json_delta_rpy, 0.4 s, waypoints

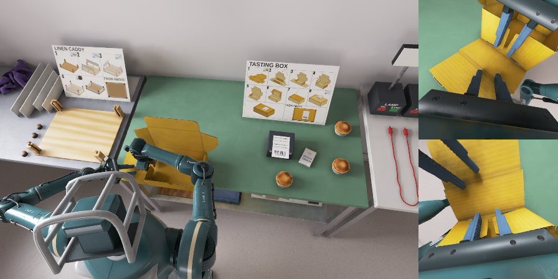R 422 132 35, 1 5 -100, 100 -1 1, 32. L 400 220 18, 44 -69 -57, -85 -53 -1, 28. Base. Camera -50 -359 1220, 48 16 -86, 17 -98 -9

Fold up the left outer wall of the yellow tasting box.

{"right": {"position": {"x": 0.7, "y": -50.1, "z": -11.0}, "rotation": {"roll": -6.7, "pitch": 0.2, "yaw": 0.0}}, "left": {"position": {"x": -1.4, "y": 0.8, "z": -5.6}, "rotation": {"roll": 0.6, "pitch": 0.7, "yaw": -0.2}}, "base": {"forward": 0.0, "left": -0.1, "turn_left": 0.0}}
